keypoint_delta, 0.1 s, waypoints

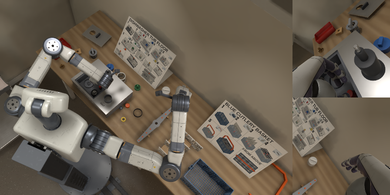R 238 1093 492, 0 100 0, 37 0 93, 96, tips 15 -12 123, 21 106 124, 4 106 125, -13 107 122, -28 104 102. L -192 1389 730, 1 100 2, 67 1 -74, 19, tips 14 -30 124, 23 -64 125, 6 -64 125, -10 -39 63, -22 -39 58. Base. Camera 1478, 7 91 41, 100 -8 0

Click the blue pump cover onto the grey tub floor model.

R499500500 L488480521496500488512500508t500499500i500500500m500501500r500500501l500500501 B500500500
